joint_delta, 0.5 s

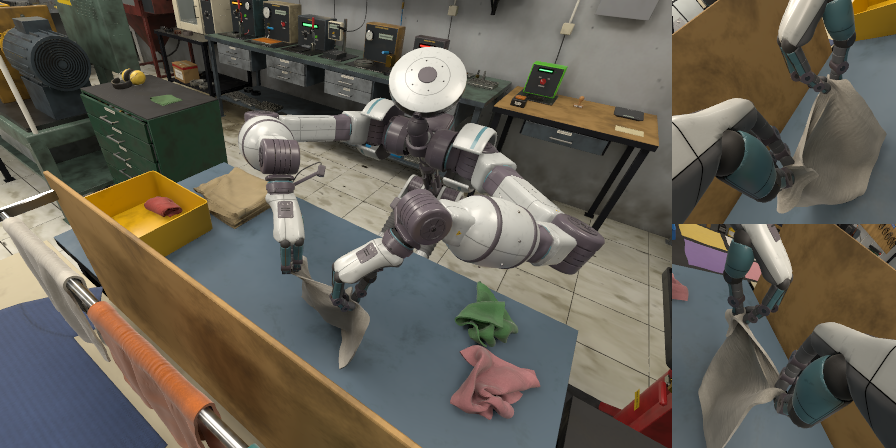R joints 135 28 -80 84 87 -67 14, 865 34 232, 1 2 -100, 72 70 2, 1, tips 20 49 152, 29 71 155, 6 70 154. L joints 129 48 -73 90 88 -72 7, 860 207 224, -1 0 -100, -82 58 0, 0, tips 23 -50 152, 31 -70 154, 6 -66 153. Torso joints 268. Base. Camera 1312 462 825, -65 -45 -61, -60 80 5

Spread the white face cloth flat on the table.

R548565500564501453586499t505525490i500480492m500491496 L545468503541480457603500t502475490i499518493m500505497 T498 B500500500
